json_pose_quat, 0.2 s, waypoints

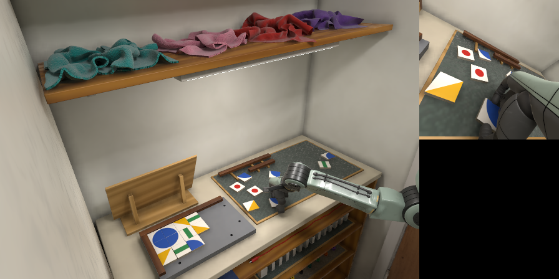R 478 208 6, 0 0 -100, 92 -40 0, 27, tips 22 25 129, 22 88 130, 8 53 84, -14 49 74. Camera -152 783 769, 79 -38 -48, -46 -89 -6
{"arm": {"position": [0.478, 0.208, 0.006], "rotation": [0.001, -0.836, -0.548, -0.002], "gripper": 0.027, "thumb": [0.022, 0.025, 0.129], "index": [0.022, 0.088, 0.130], "middle": [0.008, 0.053, 0.084], "ring": [-0.014, 0.049, 0.074]}}

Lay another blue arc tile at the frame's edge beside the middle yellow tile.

{"arm": {"position": [0.477, 0.208, 0.011], "rotation": [0.000, -0.836, -0.549, 0.000], "gripper": 0.012, "thumb": [0.022, 0.031, 0.127], "index": [0.023, 0.081, 0.128], "middle": [0.008, 0.053, 0.080], "ring": [-0.014, 0.050, 0.071]}}
